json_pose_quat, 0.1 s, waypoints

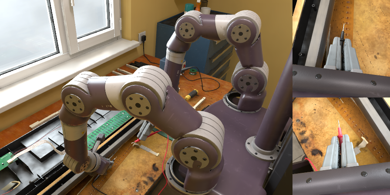R 364 -10 855, 15 57 -81, 93 -36 -9, 9. L 412 144 794, 8 -66 -75, -100 -4 -7, 8. Base. Camera -62 572 1553, 48 -67 -57, -80 -60 4
{"right": {"position": [0.364, -0.010, 0.855], "rotation": [0.209, -0.792, -0.526, -0.230], "gripper": 0.009}, "left": {"position": [0.412, 0.144, 0.794], "rotation": [0.218, 0.667, -0.656, 0.278], "gripper": 0.008}, "base": [0.000, 0.000, 0.000]}

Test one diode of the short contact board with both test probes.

{"right": {"position": [0.367, 0.029, 0.856], "rotation": [0.210, -0.764, -0.549, -0.265], "gripper": 0.000}, "left": {"position": [0.415, 0.145, 0.785], "rotation": [0.214, 0.671, -0.656, 0.272], "gripper": 0.000}}
